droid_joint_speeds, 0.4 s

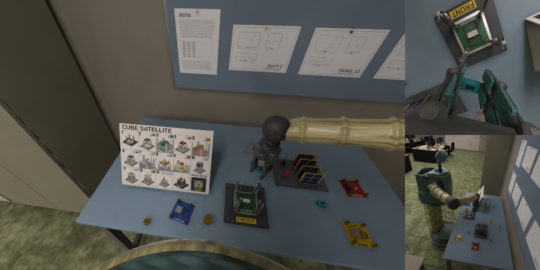R joints 104 39 67 122 92 72 -69, 601 -77 150, 0 1 -100, 51 86 1, 35. Torso joints 711. Base. Camera 129 24 745, 70 22 -68, 30 -95 0

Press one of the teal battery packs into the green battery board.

[0.05, -0.03, 0.05, 0.31, -0.02, 0.03, -0.90, 1.00, -0.002, 0.000, 0.000, 0.000]
